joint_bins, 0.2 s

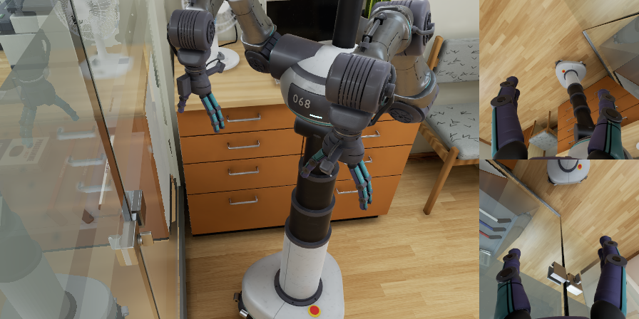R joints 154 5 24 81 -15 -77 -67, 352 -112 1186, 0 0 -100, 0 100 0, 83, tips 0 -50 96, 8 49 97, -8 49 97. L joints 148 -7 -13 64 13 -87 81, 387 190 1207, 0 0 -100, 0 -100 0, 83, tips 0 50 96, 8 -49 97, -8 -49 97. Torso joints 396. Camera 796 328 1608, -60 -46 -65, -61 79 0

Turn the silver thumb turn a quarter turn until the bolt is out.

128 128 128 128 128 128 128 255 128 128 128 128 128 128 128 128 128 128 128 128 128 128 128 128 255 128 128 128 128 128 128 128 128 128 128
